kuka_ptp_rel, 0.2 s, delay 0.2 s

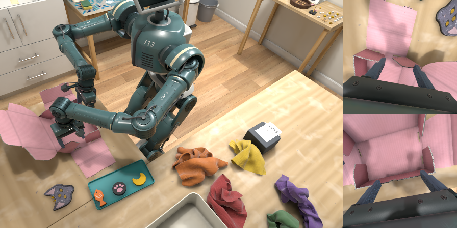R joints 78 21 -88 108 -112 92 -92, 415 -25 85, 19 -1 -98, -3 -100 1, 107. L joints 81 24 -84 77 -99 89 -38, 536 110 89, 2 0 -100, 100 -2 2, 76. Torso joints 347. Base. Camera 639 759 985, -46 -45 -76, -78 62 10

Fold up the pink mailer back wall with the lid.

R: GRIP(108.0)
L: PTP_REL {A1 -1.03, A2 1.77, A3 -0.43, A4 4.45, A5 -0.64, A6 -0.47, A7 2.77}
L: GRIP(59.2)
